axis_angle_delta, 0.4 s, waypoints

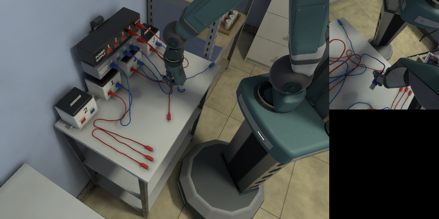R 376 -207 185, 42 -42 -81, -57 57 -59, 0, tips 48 54 113, 20 42 118, 6 40 64. Base. Camera 575 335 841, -20 -53 -82, -96 29 5

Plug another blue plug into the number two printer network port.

position: 6.5 -6.9 -0.2; rotation: -0.12 -0.09 -0.99 3.4; thumb: -1.1 0.2 0.2; index: 0.0 0.2 0.1; middle: 0.0 0.0 0.0
base: 0.0 0.0 0.0
